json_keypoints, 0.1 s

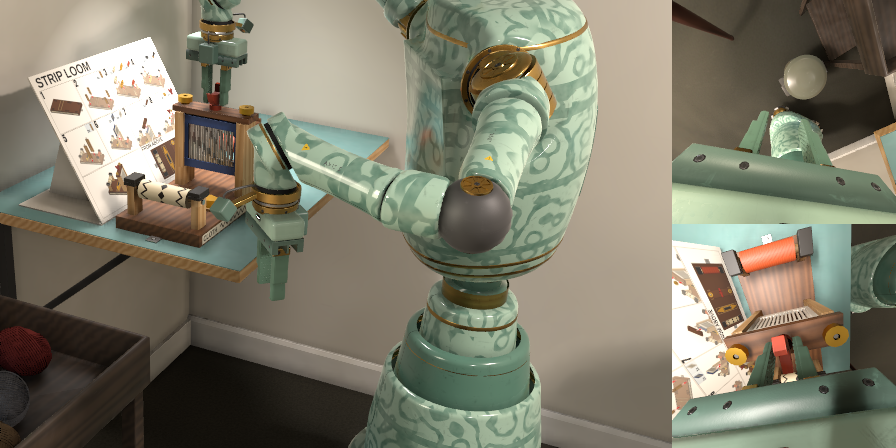R 487 -289 217, 0 0 -100, -87 50 0, 25. L 431 325 125, 0 0 -100, 26 -97 0, 43. Base. Camera 568 1489 741, -17 -90 -40, -98 16 7
{"right": {"points": [486.8, -289.1, 336.5, 506.6, -300.6, 216.6, 467.5, -277.9, 216.5]}, "left": {"points": [430.8, 325.6, 244.6, 439.2, 294.8, 124.7, 423.2, 355.4, 124.5]}, "base": [0.0, 0.0, 0.000]}

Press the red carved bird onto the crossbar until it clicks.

{"right": {"points": [487.1, -289.2, 341.7, 507.0, -300.6, 221.8, 467.9, -278.0, 221.6]}, "left": {"points": [430.9, 325.4, 244.4, 439.3, 294.5, 124.6, 423.3, 355.2, 124.3]}, "base": [0.0, -0.2, 0.000]}
